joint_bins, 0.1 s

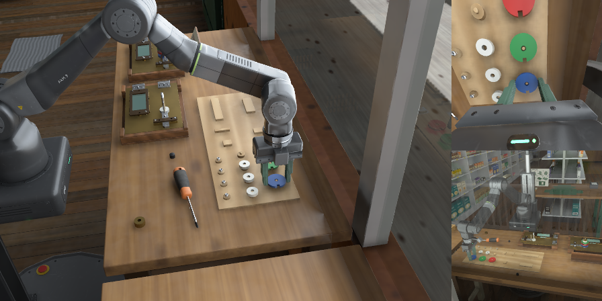R joints 11 64 48 0 68 -101, 715 -198 21, 0 1 -100, 100 0 0, 46. Torso joints 503. Base. Camera 480 -1080 815, 10 79 -61, 99 -16 -4

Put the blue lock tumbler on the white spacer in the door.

128 127 128 128 129 128 96 128 128 128 128
